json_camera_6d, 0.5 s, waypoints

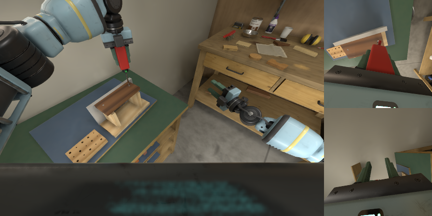R 248 -107 597, -49 -67 55, 0 63 77, 40. L -176 -213 543, -1 64 77, 90 -33 28, 42. Base. Head 0 50. Camera 584, 0 -64 -76
{"right": {"position": [0.248, -0.107, 0.597], "rotation": [0.871, -0.383, 0.307, 0.005, 0.632, 0.775], "gripper": 0.040}, "left": {"position": [-0.176, -0.213, 0.543], "rotation": [-0.437, -0.692, 0.575, 0.899, -0.332, 0.284], "gripper": 0.042}, "base": [0.000, 0.000, 0.000], "head": [-0.001, 0.873]}

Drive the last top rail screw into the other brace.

{"right": {"position": [0.248, -0.108, 0.599], "rotation": [0.871, -0.382, 0.308, 0.005, 0.633, 0.774], "gripper": 0.040}, "left": {"position": [-0.176, -0.202, 0.556], "rotation": [-0.421, -0.686, 0.594, 0.907, -0.321, 0.272], "gripper": 0.032}, "base": [0.000, 0.000, 0.000], "head": [-0.001, 0.873]}
